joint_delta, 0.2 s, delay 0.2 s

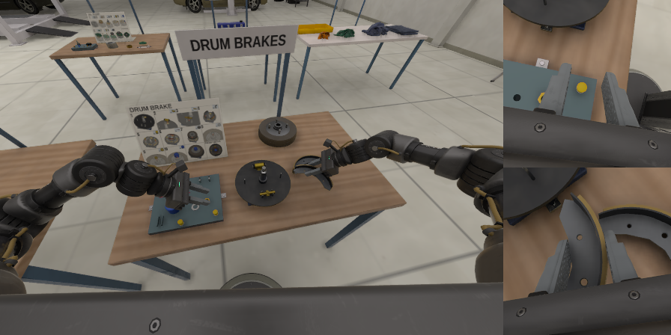R joints 73 50 -97 83 -36 22 -130, 583 -264 55, 17 67 -72, 97 -25 0, 37. L joints 45 51 -50 130 -66 -8 -108, 412 151 135, 13 -68 -72, -98 -19 0, 35. Torso joints 822. Base. Head -1 51. Camera 126 -2 644, 63 -1 -78, -2 -100 0

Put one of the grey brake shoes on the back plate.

R476506562667532255718490 L500500500500500499500500 B500500500
